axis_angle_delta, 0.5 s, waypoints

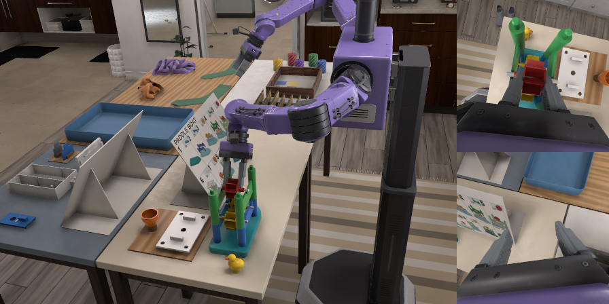R 549 -195 324, 52 25 -82, 44 -90 0, 80. L 385 422 193, -1 50 -86, 100 1 -1, 37. Base. Camera -4 1512 963, 30 -81 -50, -95 -30 -7

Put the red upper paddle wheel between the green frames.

right position: 0.0 0.0 -0.1
left position: 0.0 0.0 -1.2; rotation: -0.22 -0.97 -0.13 0.1; gripper: 2.7
base: 0.0 0.0 0.0
